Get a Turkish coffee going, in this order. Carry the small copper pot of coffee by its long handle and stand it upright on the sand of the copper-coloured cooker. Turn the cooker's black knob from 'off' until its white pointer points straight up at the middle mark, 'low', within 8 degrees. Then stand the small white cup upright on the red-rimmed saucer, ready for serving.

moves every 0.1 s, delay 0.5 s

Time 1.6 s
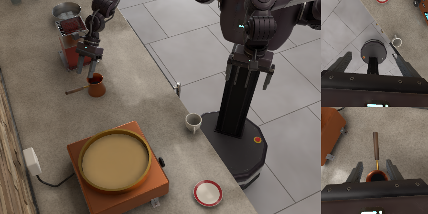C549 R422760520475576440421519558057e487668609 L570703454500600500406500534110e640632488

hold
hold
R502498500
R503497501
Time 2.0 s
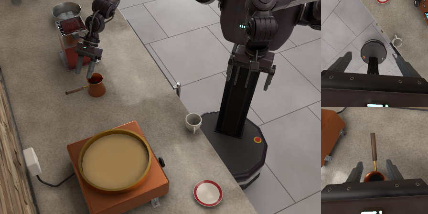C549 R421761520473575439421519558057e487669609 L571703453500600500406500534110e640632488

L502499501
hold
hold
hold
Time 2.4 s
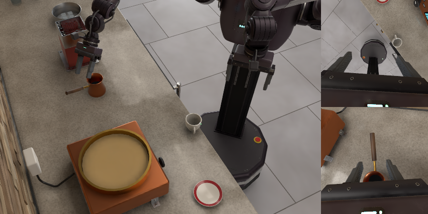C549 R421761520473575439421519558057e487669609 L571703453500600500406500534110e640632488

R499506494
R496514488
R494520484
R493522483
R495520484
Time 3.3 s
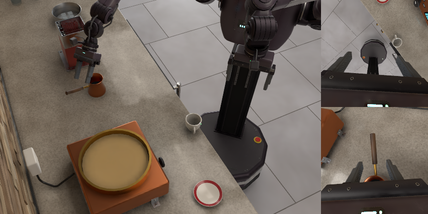C549 R419766516473575439421519558057e483674606 L571703453500600500406500534110e640632488

hold
hold
R502499501500500500460
R502499501500500500460
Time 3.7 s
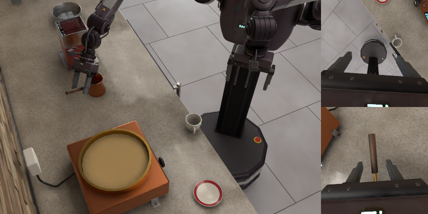C549 R416774509474575439421519558057e479682601 L571703453500600500406500534110e640632488

R502498501500500500460
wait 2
R501499500500500500460
R501499500500500500472
hold
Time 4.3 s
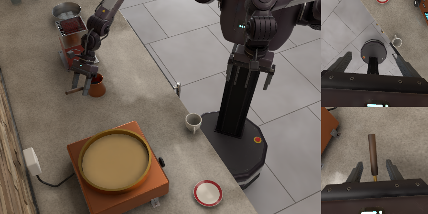C549 R416775509473575439421519558057e479683600 L571703453500600500406500534110e640632488

hold
hold
R502498501
R502494501
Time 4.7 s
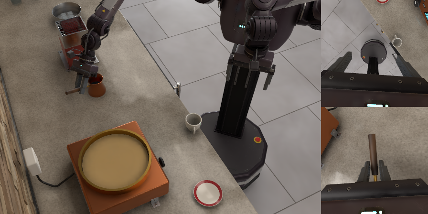C549 R416775509474575439421519558017e479683600 L571703453500600500406500534110e640632488

R501489501
R501481501
R502476501
R502475501
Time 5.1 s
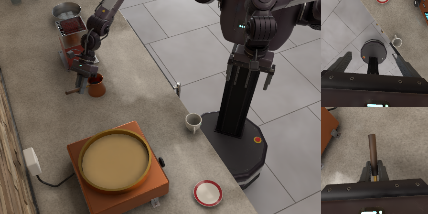C549 R416775509474575439421519558015e479683600 L571703453500600500406500534110e640632488

R502477501
R501483501
R501489500
R501494501
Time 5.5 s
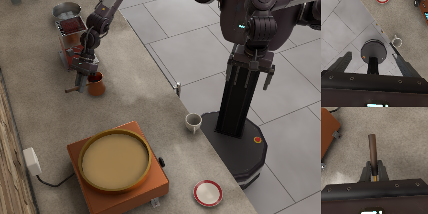C549 R416771509473575439421519558015e479681601 L571703453500600500406500534110e640632488

hold
hold
hold
hold
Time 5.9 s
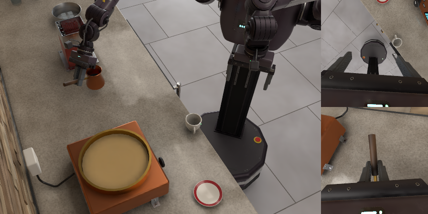C549 R416762509473575439421519558015e481677603 L571703453500600500406500534110e640632488

R505491491500501500500
R507484480500503500500
R509479470501505500500
R511477464501505500500
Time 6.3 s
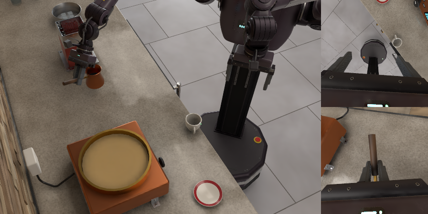C549 R416761509473575439421519558015e481677604 L571703453500600500406500534110e640632488

R512475460500506499500
R512475458500507499500
R512476456500507500500
R513478455500507500500
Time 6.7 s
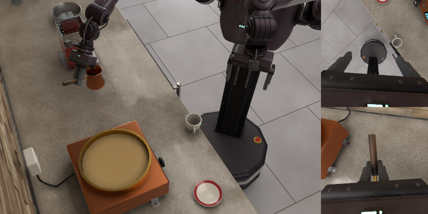C549 R417758504472574439422519560015e481678603 L571703453500600500406500534110e640632488

R513479455500507500500
R513480454500508500500
R514482453500508500500
R515484453500507500500
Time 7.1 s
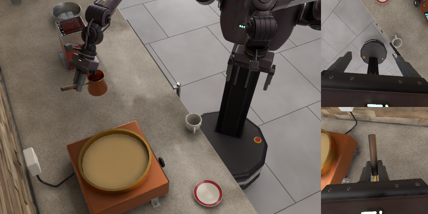C549 R421748487467575443428519566015e476688595 L571703453500600500406500534110e640632488

R515487453500507500500
R515489453500508500500e513497443
R515492452500508500500e517492444
R515493452500508500500
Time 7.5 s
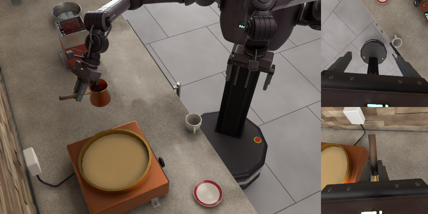C549 R425740467461575446435519574015e473703574 L571703453500600500406500534110e640632488

R515496453500508500500
R515498453500508500500
R514502458500507500500
R512505465499506500500
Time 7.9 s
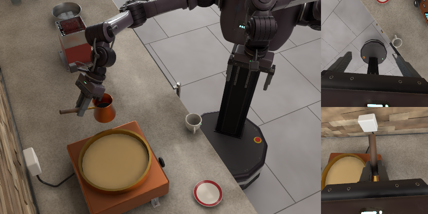C549 R431735445455575451444519581015e477705550 L571703453500600500406500534110e640632488

R509512476499504501500
R506517485499503501500
R502520494
R501519501
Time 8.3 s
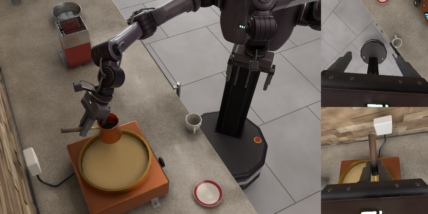C549 R437734423450575457454519587015e488700527 L571703453500600500406500534110e640632488

R500515504
R501509503
R502505503
hold
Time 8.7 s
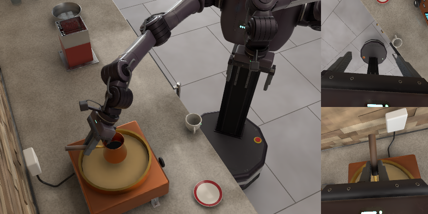C549 R441739410447575461460519590015e499697514 L571703453500600500406500534110e640632488

R503499504
hold
hold
hold
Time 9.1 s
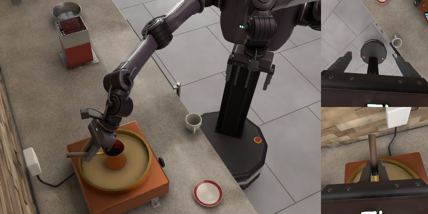C549 R440746410446574460460519590015e500700514 L570703453500600500406500534110e640632488

hold
R503498502
R503498502500500500531
hold
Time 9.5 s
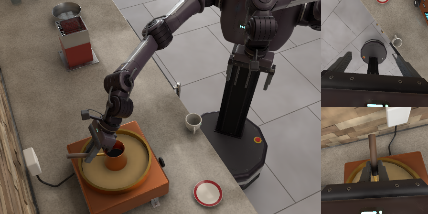C549 R440747410446575460460519590015e500700514 L571703453500600500406500534110e640632488

hold
hold
hold
R502499503
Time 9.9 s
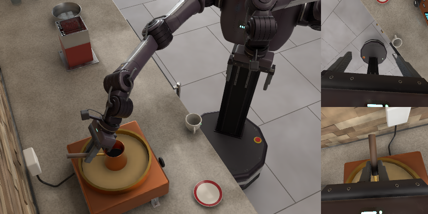C549 R440747410447575460460519590015e500700514 L571703453500600500406500534110e640632488

R504497504 L496507498499501503460
R508491507 L487519493498503508460
R512486510 L478532489496505513460
R515481513 L469541486495507518500
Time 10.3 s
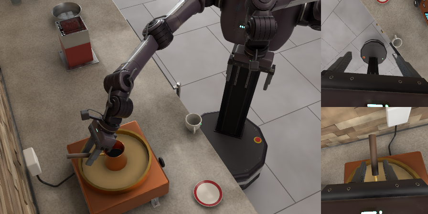C549 R440747410447575460460519590046e500700513 L571703453500600500406500534110e640632488

R516478519e487501513 L464546484494508520460e513542463
R515476527e485501516 L463547483494508521469e510544467
R511478535 L462547483494508522500e507543472
R507479541 L462547483493508522500e504544476
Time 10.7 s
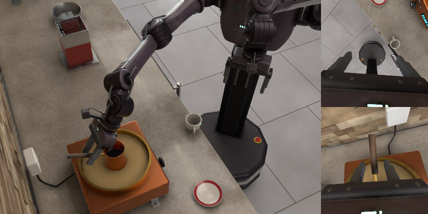C549 R441745411447575460460519590046e499700515 L568707452495600499407496536110e642635484

R504482538 L469540486494506519500e501539482
R503488528 L479527491496504513500e499530488
R503492520 L486518493497503509500e498523492
R503492517e495494506 L488516493497503508500e497520494
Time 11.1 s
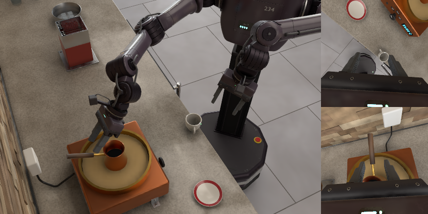C549 R447736418446574460460519590046e492702522 L552727444468594493416475547061e648650470

R504491515500500500500e490481511 L489517494497503508500e496520495
R503489518e486466518 L486518494497503509500e495522495
R502488527e484459526 L478528491496505514500e490536493
R502487533e486461529 L469539486495507518500e484549494
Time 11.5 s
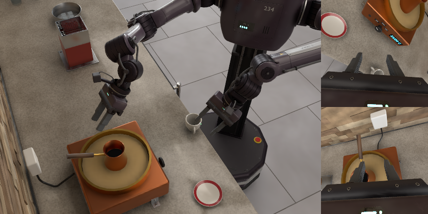C549 R449729433446574460460520590046e485705531 L538743439444582491429458557059e649666462

R503491528e491473521 L467542485494507519500
R502494518e496484511 L470538486494507518500
R502497508e499492503 L479528490496505514500
R502499503501500500500 L488518495497503509500
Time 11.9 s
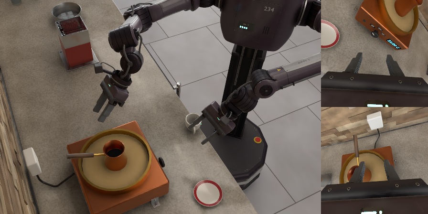C549 R450726439446574460460520589046e481697538 L532751435434575491437453562059e648674460

L495507498498501505500
R503498501
hold
hold
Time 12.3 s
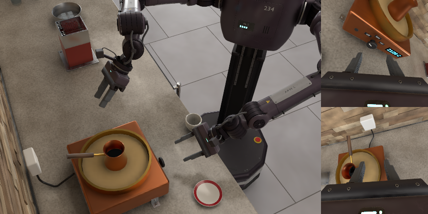C549 R450722451446574460460520590046e476685549 L518768429416554494458444572059e640695459

hold
hold
hold
L502498501
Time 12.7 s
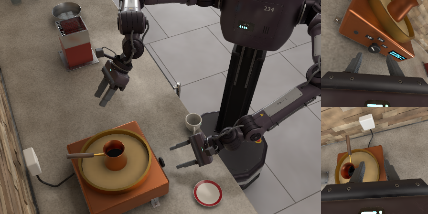C549 R450722451446575461460519590046e476684550 L514774427412547495465443574059e637703461

hold
hold
hold
L494503500
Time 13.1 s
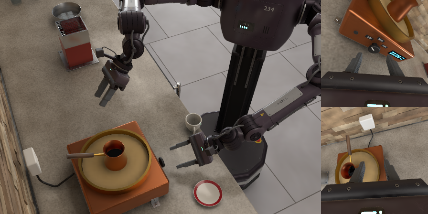C549 R450722451446575461460519590046e476684549 L514773427412547495465443574059e637703461

L487507500
L482510500
L481511499
L482509500
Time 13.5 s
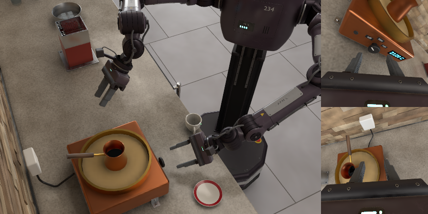C549 R450722451446575461460519590046e476684549 L514773427412547495465443574059e637703461

L486507500
L492504500
L496502501
L499500501
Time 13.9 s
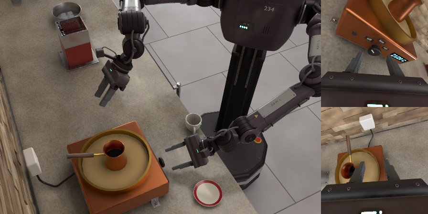C549 R450722451446575461460519590046e476684549 L509776427412547495465443574059e631707463

L501499501
hold
L502498502500500500496
hold
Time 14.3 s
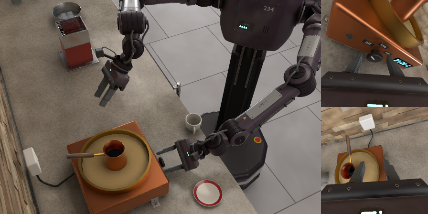C549 R450722451446575461460519590046e476684549 L502780426412547495465443574059e622712468

hold
hold
L502499501500500500496
hold
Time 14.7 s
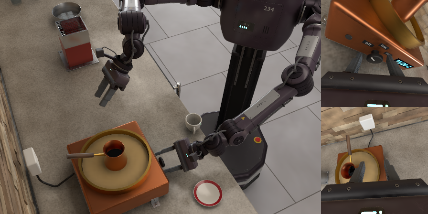C549 R450722451446575461460519590046e476684549 L501781426412547495465443574059e621713469

L502499502500500500496
hold
L502498501500500501496
hold
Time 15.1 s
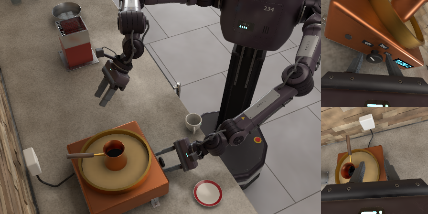C549 R450722451446575461460519590046e476684549 L501781426412547495465443574055e621713469

L502499501500500500496
hold
L502499501500500500496
hold
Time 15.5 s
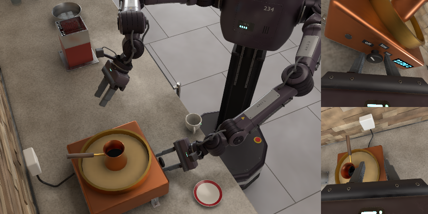C549 R450722451446575461460519590046e476684549 L501781426412547495465443574047e621713469

L502499501499500500500
L502499501496500498500
L502499501491500496500
L502499501488500494500
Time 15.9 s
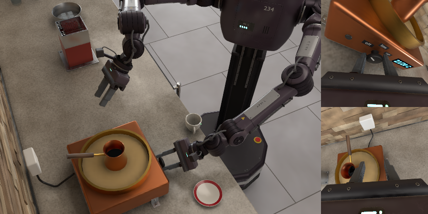C549 R450722451446575461460519590046e476684549 L501781426412547495465442574040e620713469

L502499501486500493500
L502499501484500493500
L502499500484500492500
L502499500485500492500
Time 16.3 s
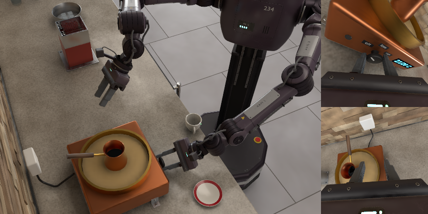C549 R450722451446575461460519590046e476684549 L501781426412548494464445575039e621712469

L502499500484500492500
L502499500484500493500e493496504
L502499500484500493500e494501504
L502499500485500493500e493505504
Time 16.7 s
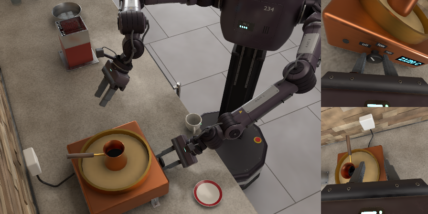C549 R450722451446575461460519590046e476684549 L501781426417553483460466585039e620707467

L502499500485500492500
L502499500484500492500e491506506
L502499500484500493500
L502499501485500494500e493509506
